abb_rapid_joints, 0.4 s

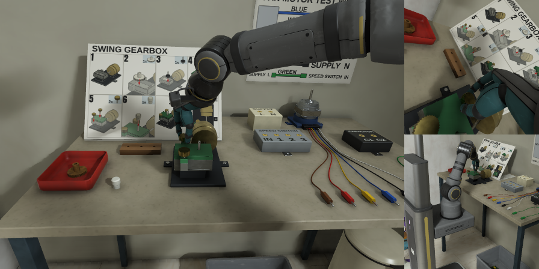R joints -3 22 46 91 -38 43 38, 465 320 939, -2 0 -100, 90 43 -2, 9, tips 11 25 104, 14 56 105, 5 37 54. Torso joints 429. Base. Camera -33 319 1179, 90 -8 -42, -7 -100 4
MoveAbsJ [-2.5,21.8,45.9,91.4,-38.0,42.5,37.8], vmax, fine, tool0;
g_MoveTo 8.9;
Set_thumb [10.8,24.6,104.2];
Set_index [14.3,55.6,105.1];
Set_middle [5.2,36.6,53.8];
Set_torso [429.0];
Set_base [0.0,0.0,0.0];

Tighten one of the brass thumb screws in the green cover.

MoveAbsJ [-32.6,35.6,27.4,66.9,-52.7,84.5,98.0], vmax, fine, tool0;
g_MoveTo 0.0;
Set_thumb [15.1,40.6,99.5];
Set_index [15.5,40.1,100.5];
Set_middle [5.2,37.6,53.0];
Set_base [-0.1,-0.1,0.0];
